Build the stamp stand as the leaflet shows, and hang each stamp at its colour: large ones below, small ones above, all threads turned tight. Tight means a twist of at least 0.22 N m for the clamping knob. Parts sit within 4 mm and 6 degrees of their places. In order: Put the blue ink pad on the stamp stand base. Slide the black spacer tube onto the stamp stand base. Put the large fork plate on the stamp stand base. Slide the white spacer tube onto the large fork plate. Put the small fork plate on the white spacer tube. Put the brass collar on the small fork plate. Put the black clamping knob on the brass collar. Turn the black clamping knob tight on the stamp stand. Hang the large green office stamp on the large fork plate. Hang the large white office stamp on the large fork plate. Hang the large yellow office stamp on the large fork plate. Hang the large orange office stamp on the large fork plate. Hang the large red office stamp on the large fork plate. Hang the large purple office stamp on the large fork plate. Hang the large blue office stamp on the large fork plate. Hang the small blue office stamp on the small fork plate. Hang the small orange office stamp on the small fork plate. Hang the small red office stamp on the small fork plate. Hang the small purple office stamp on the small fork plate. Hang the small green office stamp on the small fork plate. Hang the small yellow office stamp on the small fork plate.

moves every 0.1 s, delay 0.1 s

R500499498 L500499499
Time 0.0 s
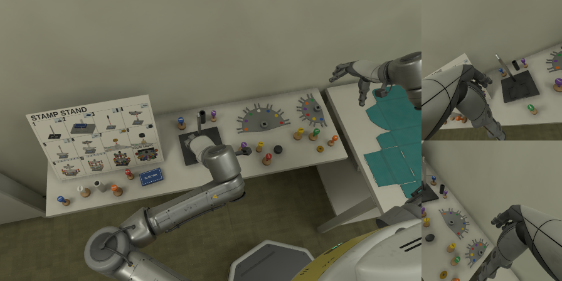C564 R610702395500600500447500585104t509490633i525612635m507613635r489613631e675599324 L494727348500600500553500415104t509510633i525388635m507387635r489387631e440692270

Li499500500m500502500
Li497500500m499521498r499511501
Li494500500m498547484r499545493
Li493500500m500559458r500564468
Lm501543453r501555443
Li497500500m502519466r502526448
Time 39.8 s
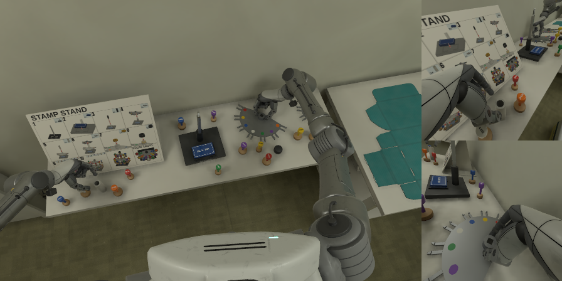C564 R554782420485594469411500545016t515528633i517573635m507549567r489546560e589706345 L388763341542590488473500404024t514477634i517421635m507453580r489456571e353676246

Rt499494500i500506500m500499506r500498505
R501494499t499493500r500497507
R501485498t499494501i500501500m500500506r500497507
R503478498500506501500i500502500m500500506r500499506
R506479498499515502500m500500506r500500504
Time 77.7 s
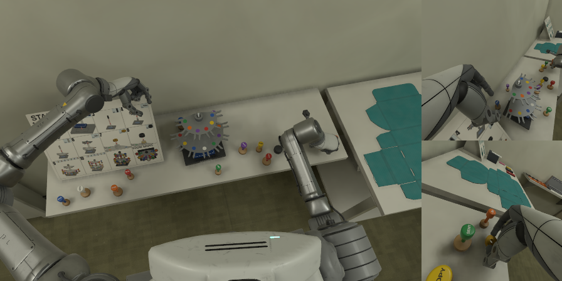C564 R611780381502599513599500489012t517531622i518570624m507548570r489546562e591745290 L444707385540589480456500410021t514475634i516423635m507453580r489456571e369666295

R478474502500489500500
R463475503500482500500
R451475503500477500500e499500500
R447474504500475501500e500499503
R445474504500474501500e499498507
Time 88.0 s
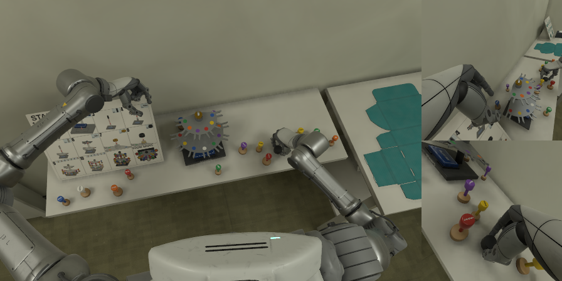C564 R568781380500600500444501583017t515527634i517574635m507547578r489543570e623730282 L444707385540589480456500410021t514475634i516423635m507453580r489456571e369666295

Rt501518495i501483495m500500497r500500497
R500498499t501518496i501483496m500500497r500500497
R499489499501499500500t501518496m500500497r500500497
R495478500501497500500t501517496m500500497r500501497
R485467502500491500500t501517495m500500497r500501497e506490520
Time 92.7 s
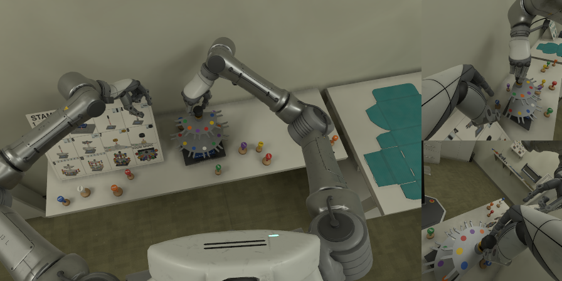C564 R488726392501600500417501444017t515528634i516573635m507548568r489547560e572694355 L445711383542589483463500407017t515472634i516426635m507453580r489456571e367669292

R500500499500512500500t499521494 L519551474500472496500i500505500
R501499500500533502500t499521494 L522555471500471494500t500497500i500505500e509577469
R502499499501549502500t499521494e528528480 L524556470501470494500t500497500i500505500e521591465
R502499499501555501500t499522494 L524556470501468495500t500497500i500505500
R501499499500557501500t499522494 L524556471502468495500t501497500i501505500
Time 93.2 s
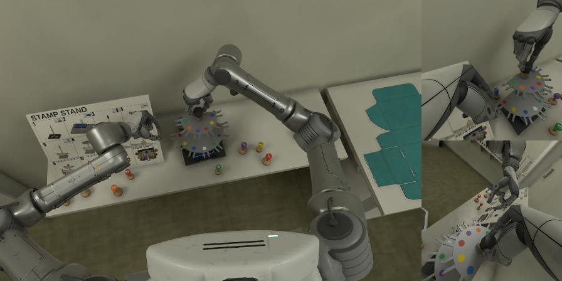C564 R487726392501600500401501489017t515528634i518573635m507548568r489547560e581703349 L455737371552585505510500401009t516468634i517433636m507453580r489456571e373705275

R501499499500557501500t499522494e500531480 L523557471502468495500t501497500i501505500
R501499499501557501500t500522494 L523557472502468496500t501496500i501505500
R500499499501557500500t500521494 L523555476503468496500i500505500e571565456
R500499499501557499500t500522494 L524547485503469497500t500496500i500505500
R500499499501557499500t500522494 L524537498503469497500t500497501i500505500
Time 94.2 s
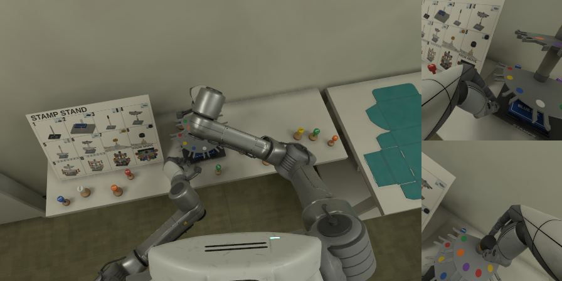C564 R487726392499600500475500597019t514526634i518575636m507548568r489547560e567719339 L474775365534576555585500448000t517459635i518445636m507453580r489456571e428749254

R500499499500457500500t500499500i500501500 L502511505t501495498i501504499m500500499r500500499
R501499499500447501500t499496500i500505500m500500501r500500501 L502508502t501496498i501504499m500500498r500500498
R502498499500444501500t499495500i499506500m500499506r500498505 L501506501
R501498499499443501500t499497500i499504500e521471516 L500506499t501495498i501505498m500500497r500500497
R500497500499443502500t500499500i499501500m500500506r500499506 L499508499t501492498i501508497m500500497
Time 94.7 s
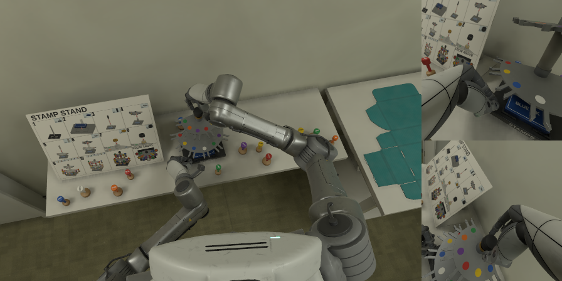C564 R488727392501600501412501548026t514522634i517580636m507548571r489546563e582709345 L475779367533576556586500448000t517457634i518445636m507453578r489456570e429749255

R499498500499444502500m500500506r500499506 Lt501485495i502516494m500500497r500500497
R500498501499444501500m500500506r500499505e482469522 L498508499t504480492i504522490m500500497r500500497
R499498501499443501500t501504500i500497500r500498504 L498508500m500500497r500500497
R498498500499443501500t501507500i500495500 Lt504482491i505521490m500500497r500499497
R498498499499456501500i500495500 Li504520491m500500497r500499497
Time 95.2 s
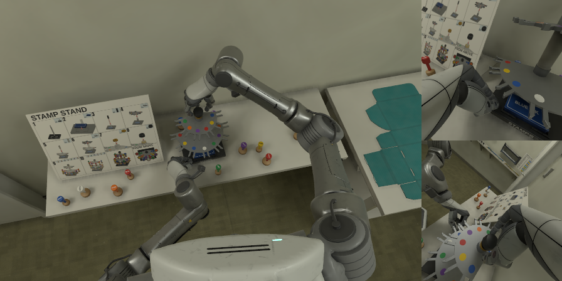C564 R488727392500600501412500453024t514523634i516579636m507547579r489544571e573693355 L475779367534576556585500448000t518455634i518445635m507453574r489456565e429749255

Ri500499500 Lt503483492i504519491m500500497r500499497
R500499499499509499500t500499500i500499500 Li504519491m500500497
R500499500500537499500t501507498i501491498m499500499r500500499 Lt504481492m500500497r500499498
R500499500500554499500t501516496i502483496m500500496r500500497 Li504520491m500499498
R500499499500561500500t502521494i503478493e535530478 Lt504481493m500499498r500499499
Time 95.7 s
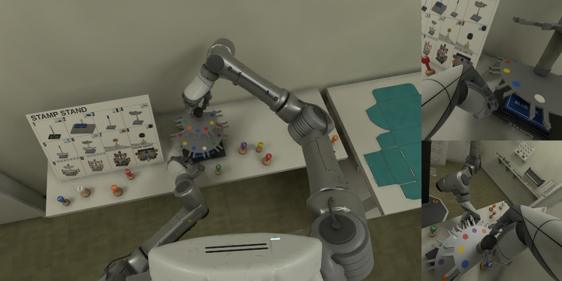C564 R488727392501600500410501456018t515527634i517575635m507547579r489543571e578696354 L475779367534576556585500448000t518456633i518446635m507452569r489455561e429749255

R500499499500562501500t501519495m500500497r500500497 Lr500499499
R499499499501562501500t501519495i502478494m500500497r500500497e510534477
R499499499501561501500t501519495m500500497r500500497 Lt504480493
R499499499501562500500t501519495i502479494m500500497r500500497 Lt502480492i504521490
R499499500501562500500t501519495m500500497r500501497 Lt502480492
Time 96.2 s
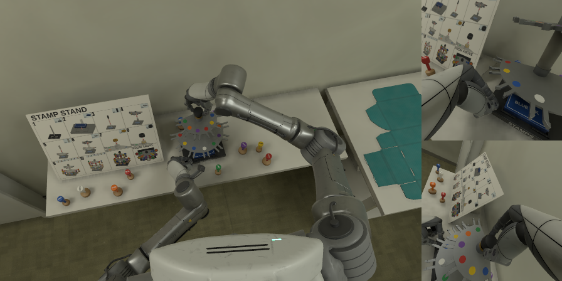C564 R488727392500600499418501558016t515529634i516574635m507547573r489543566e580712343 L475779367534576556585500448000t518455633i518445635m507451568r489454560e429749255

R499499501501562500500t501519494m500500497r500501497 Lt502480492
R499498500501549500500t501519494m500500497r500501497 Lt502480492
R500498500501527499500t502520494m500500497r500501498 Lt502480492
Rt501520494m500501498 Lt502480492
Rt501520494m500501498r500502499 Lt502480492
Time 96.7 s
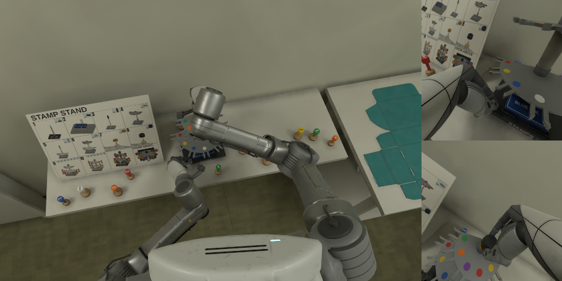C564 R487727392499600499482500598016t515529634i516574635m507548569r489545561e566718340 L475779367534576556585500448000t518456634i518446635m507451568r489454560e429749255

Rt501520494 Lt502480492
R500499500500499499500t500510498i501489498r500501500 Li504521491
R500499500500497499500t500499500i500499500m500499501r500499501 Lt504481492i504520491
R500499500500492500500i500501500 Lt504482492
R500499500500484500500 Li504519491
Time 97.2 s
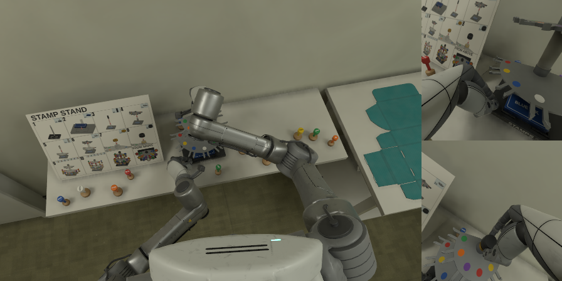C564 R487726392500600500479500598018t515527634i516575636m507548568r489546561e567718341 L475779367534576556585500448000t518455633i518445635m507451568r489454560e429749255

R501500500500471500500t500500499i500501500 Lt503483492
R501500500500457500500
R501500500500447501500t499497500i500504500 Lt504482492i504519491
R500499500500443501500t499496500 Li504520491
R500498500499443502500i500503500 Lt504481493
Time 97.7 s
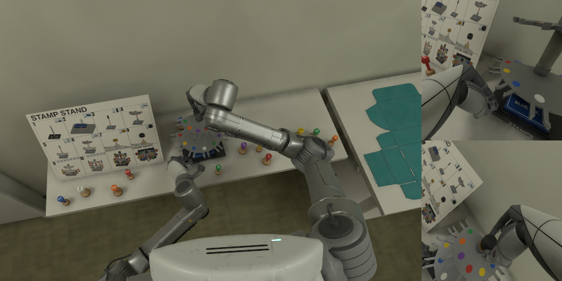C564 R488727392502600500417501556023t514524634i516579636m507548569r489545562e582710345 L475779367534576556585500448000t518456633i518446635m507451568r489454560e429749255

R500498500499444502500m500500505r500499504e509469518
R500499500499444502500m500500506r500499506
R499499500499443501500t500499501m500499508r500498507
R499498500499443501500t500502501i500496500m500500508r500499506 Lt502480493i504521491
R498498499499443501500t501506501i500494500 Lt502480493
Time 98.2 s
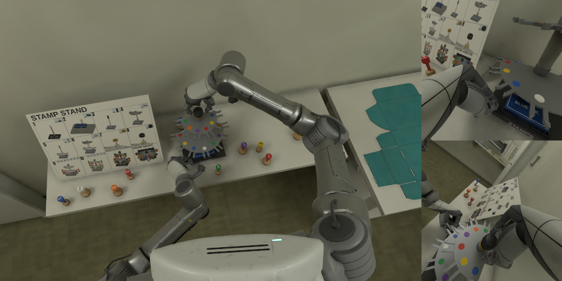C564 R488727392500600501404501471025t514522634i516580636m507547576r489543568e578694355 L475779367534576556585500448000t518456633i518446635m507451568r489454560e429749255

R498498499499456500500t501505500i500494500 Lt502480492
R498498499499479500500t501505500i500499500r500500501 Lt502480492i504522490
R500499499499508499500t500502500 Lt502480492
R501500499499533499500t501508498i501491498m500500499r500500499 Lt502479492
R501500499500548500500t501516496i502482496m500500496r500500497e535524484 Lt502479492
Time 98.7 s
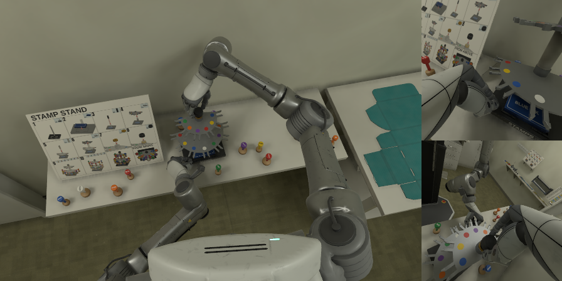C564 R488726392500600500421500438019t515527635i516576636m507547580r489543571e574691357 L475779367534576556585500448000t518456634i519446635m507451568r489454560e429749255

R500500499500553501500t502521494i503476493 Lt502480492
R499500499500554501500t502520494m500500496r500500497 Lt502480492
R499499500500554501500t502521494i503477493m500500497r500500497e516527481 Lt504481492i504521490
R499499500501554500500t501520494m500500497r500500497
R499499500501554500500t501520494m500500497r500500497 Lt504482492i504520491
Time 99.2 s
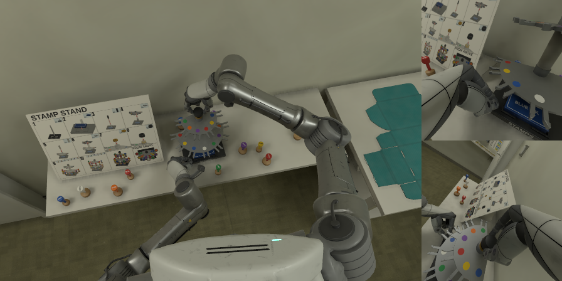C564 R488727392500600499403500526015t515529634i516574636m507547575r489543567e585704347 L475779367534576556585500448000t518455634i518445635m507451568r489454560e429749255

R499499500501554500500t501520494m500500497r500501497 Li504519491
R499499500501554500500t501520494m500500497r500501497 Lt503483491
R500499500501554500500t501521494m500500497r500501497
R500499500500554499500t501521494m500500497r500501498 Li504520491
R500499500500542499500t502521494m500501497r500501498 Lt504481493
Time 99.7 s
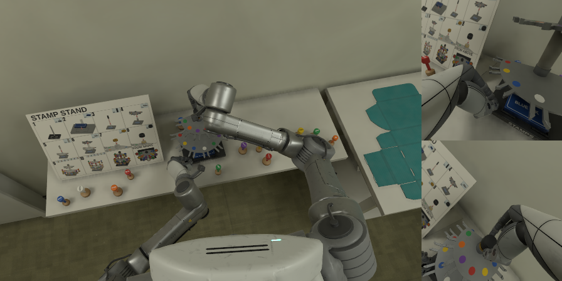C564 R487727392498600499474500596016t515529634i516573635m507547570r489545562e570716342 L475779367534576556585500448000t518456632i518446635m507451568r489454560e429749255

R500499500501522498500t502521494r500502499
Rt501521494
Rt501521494 Lt504480493i504520491
Rt501521494
R500500500500500500500t501521494
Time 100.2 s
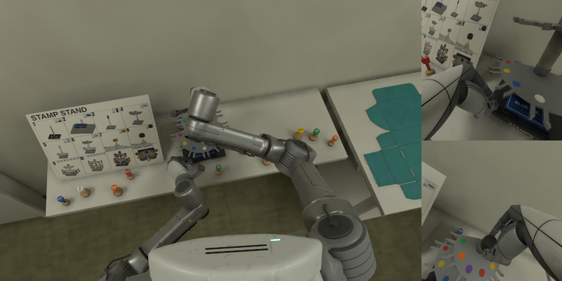C564 R487727392499600500493500600016t515528634i516573635m507548568r489546561e564717342 L475779367534576556585500448000t518455633i518445635m507451568r489454560e429749255

Rt501521494 Lt502480492i504522490
Rt501521494 Lt502480492
Rt501521494 Lt502480492
R500500500500500500500t501521494 Lt502480492
Rt501521494 Lt502480492
Rt501521494 Lt504481492i504521490
Rt501521494
Rt501515496i502485496 Lt504482492i504520491
R500499500500498500500t500504499i500496499
R501499500500494499500t500499500i500501500
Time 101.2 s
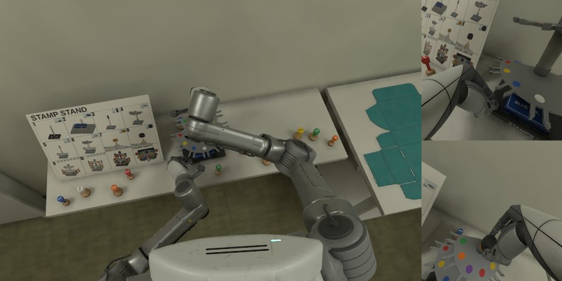C564 R487727392499600500493500600017t515528634i516573635m507548568r489546561e564717341 L475779367534576556585500448000t518455633i518445635m507451568r489454560e429749255

R501500500500486499500
R500500500500476500500i500501500 Lt504481493i504521491
R500500500500461500500t500499500
R500499499500448500500t499497500i500503500 Lt502480493
R501499500499442501500t499495500i500505500m500499504r500499503 Lt502480492
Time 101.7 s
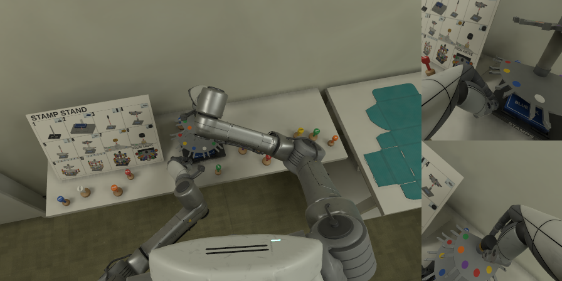C564 R487727392501600500452500588021t514525634i516576636m507548568r489546561e577713344 L475779367534576556585500448000t518456633i518446635m507451568r489454560e429749255

R501499500499440502500m500498507r500499506 Lt502480492
R500499500499440502500t499498500i500502500m500498508 Lt502480492i504522490
R500499500499440502500m499500507r500499506 Lt502480492
R499498500499441502500m499501505r500498505e488469520 Lt502480492
R499498500499441501500t500504500i500497500m500501504r500498505 Lt502480492
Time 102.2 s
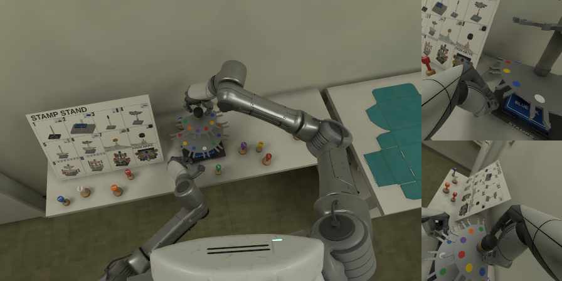C564 R488727392501600501400501502026t514521634i516580636m507547577r489545568e584696352 L475779367534576556585500448000t518455634i519445635m507451568r489454560e429749255

R498498499499440501500t501506500i500494500 Lt504481492i504521490
R498498499499446501500r500500501 Li504520491
R498498499499468501500t501505500i500494500 Lt504482492
R499498499499495500500t501505500i500499500 Li504519491
R500499499499523499500t500505499i501494499
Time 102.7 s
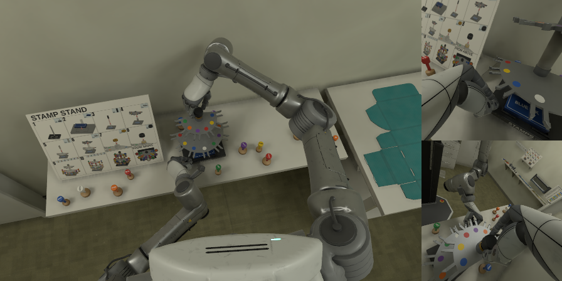C564 R488727392499600500428499430019t515527635i516575636m507547580r489543571e571687358 L475779367534576556585500448000t518456633i518445635m507451568r489454560e429749255

R500500500499542499500t501513496i502486496m500500497r500500497 Li504520491
R500500499500552500500t502520494i503478494
R500500499500554500500t502520494i503478493m500500496r500500497e533524481
R500499499500554501500t502520494i503477493m500500497r500500497 Lt504481493i504521491
R499499499501554501500t502520494m500500497r500500497
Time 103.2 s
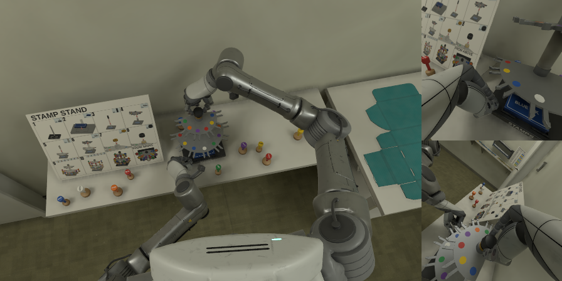C564 R488727392501600499400501499016t515529634i517574635m507547576r489543568e586697351 L475779367534576556585500448000t518455633i518445635m507451568r489454560e429749255

R499499499501554500500t502520494m500500497r500500497e498530484
R499499499501554500500t502520494m500500497r500500497 Lt502480492i504522490
R499499500501554500500t502520494i503478493m500500497r500501497 Lt502480492
R499499500501554500500t502520494m500500497r500501497 Lt502480492
R499499500500554499500t502520494m500500497r500501497 Lt502480492
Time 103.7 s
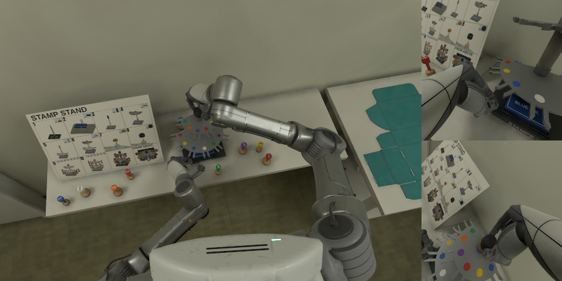C564 R488727392499600499441500581016t515529634i517574635m507547572r489544563e579711344 L475779367534576556585500448000t518455633i519445635m507451568r489454560e429749255

R499499500500550499500t502520494m500501497r500501498 Lt502480492
R499499499501531499500t502520494 Lt502480492
R499498499501512499500t502521494r500502499 Lt504481492i504521490
Rt502521494
Rt502521494 Lt504482492i504520491
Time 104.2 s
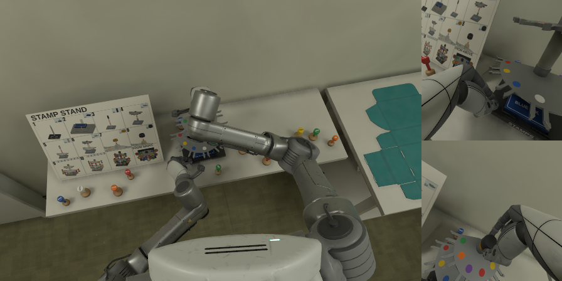C564 R487727392499600500493500600016t515528634i517573635m507548568r489546561e566715343 L475779367534576556585500448000t518455633i518445635m507451568r489454560e429749255

Rt502521494
Rt502521494
Rt502521494 Lt504481493
R499498500t502521494 Li504521491
Rt502521494
Rt503521494i502479494 Lt502480492i504522490
Rt503521494 Lt502480492
Rt503520494i502480494 Lt502480492
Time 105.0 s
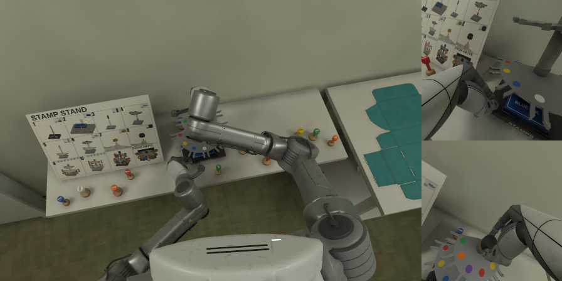C564 R487727392499600500492500600016t515528634i517573635m507548568r489547560e566715343 L475779367534576556585500448000t518455633i519445635m507451568r489454560e429749255

R499498500500499500500t501510498i501490498 Lt502480492
R500499500500497500500t500499500i501500500 Lt502480492
R500499499500491500500i501501500 Lt502480492
R500499499500483500500 Lt502480492
R500499500500469500500t500500499i500501500 Lt504481492i504521490
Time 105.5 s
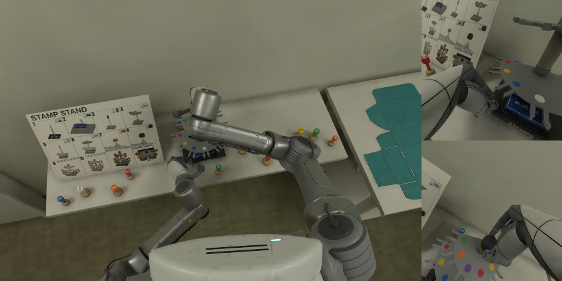C564 R487727392500600500480500598019t515526634i517575636m507548568r489547560e569714343 L475779367534576556585500448000t518455633i519445635m507451568r489454560e429749255

R500500500500454500500t500499500
R501500500500444500500t499496500i500504500 Lt504482492i504520491
R501500500500441501500t499496500i500503500
R501499500499441501500m500500502r500499502
R500499500499441502500m500499506r500498505
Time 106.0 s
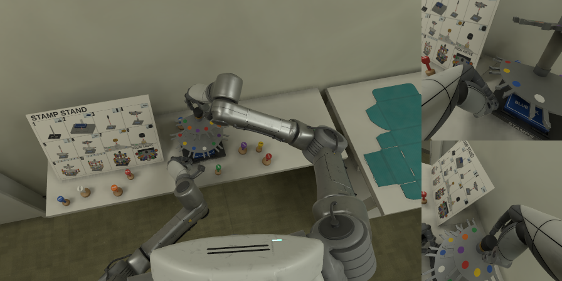C564 R488727392502600500410501543026t514522634i517579636m507548568r489547561e586703348 L475779367534576556585500448000t518455633i518445635m507451568r489454560e429749255

R499498500499440502500i500501500r500497507 Lt504481493i504521491
R499499500499440501500t500501500i499499500m499499510r500498508
R499498500499441501500t501504501i500496500r500499507e463474520 Lt502480492i504522490
R499499500498441501500t501507501i499494500 Lt502480492
R499498499498456500500t501505500i500494500 Lt502480492
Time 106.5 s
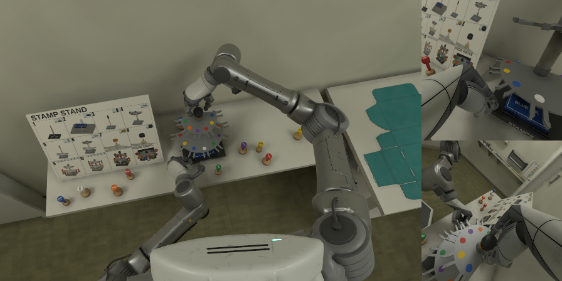C564 R488727392499600501417500444021t514525635i516577636m506547580r489543571e575688357 L475779367534576556585500448000t518455633i519445635m507451568r489454560e429749255

Rt501506500i500499500 Lt502480492
R500499499500510499500t501505499i501494499 Lt502480492
R500500499500534500500t501514497i501486497m500500498r500500497 Lt502480492
R501500499500549500500t502521494i503479494m500500496 Lt502480492
R500500499500553500500t502522493i503478493r500500497 Lt504481492i504521490
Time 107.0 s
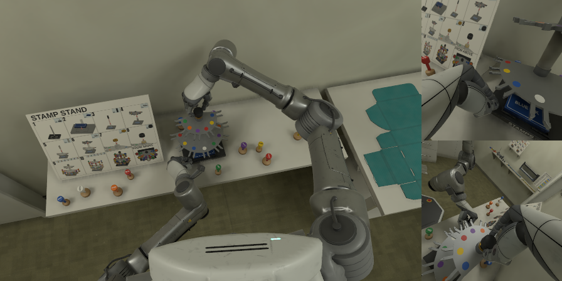C564 R488727392501600500404501471016t515529634i517574636m507547577r489544569e580690356 L475779367534576556585500448000t518455633i519445635m507451568r489454560e429749255

R499500499500554501500t502522494i503477493m500500497r500500497 Li504520490
R499500499500554501500t502522494m500500497r500500497 Lt504482492i504520491
R499499499500554501500t502523493m500500497r500500497e506529484
R499499499500554500500t502522493m500500497r500500497
R499499499501554500500t502521494m500500497r500501497 Lt504481493
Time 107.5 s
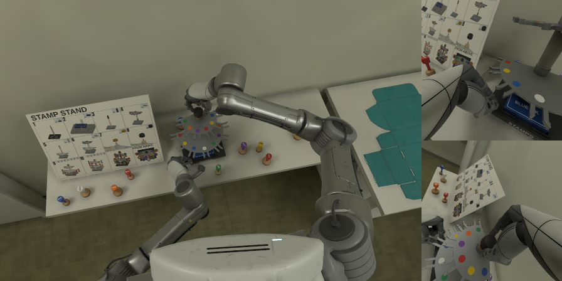C564 R488727392500600499420501561015t515529634i516574636m507547573r489544565e587702348 L475779367534576556585500448000t518455633i518446635m507451568r489454560e429749255

R498499499501555500500t502520494i503479494m500500497r500501497 Li504521491
R499499500501555500500t502520494m500500497r500501497
R499499500500554499500t502520494m500501497
R499499500501541499500t502520494i503480494r500501498 Lt502480492i504522490
R499499499501521498500t502520494 Lt502480492
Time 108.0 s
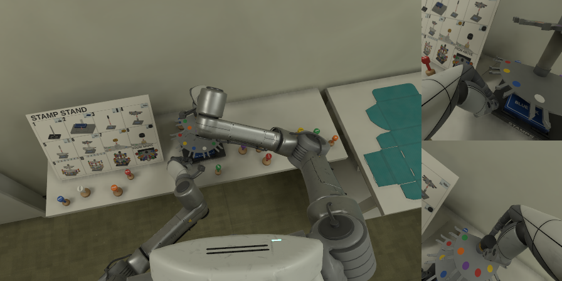C564 R487727392498600499487500599016t515528634i516573636m507548569r489545561e570712345 L475779367534576556585500448000t518455634i518445635m507451568r489454560e429749255

Rt502520494m500501499r500502499 Lt502480492
R499499500500501499500t502520494 Lt502480492
Rt501520495 Lt502480492
R499499500500499500500t501510498i501491498r500499500 Lt502480492
R499500500500497500500t500501500i500501500m500499501 Lt504481492i504521490
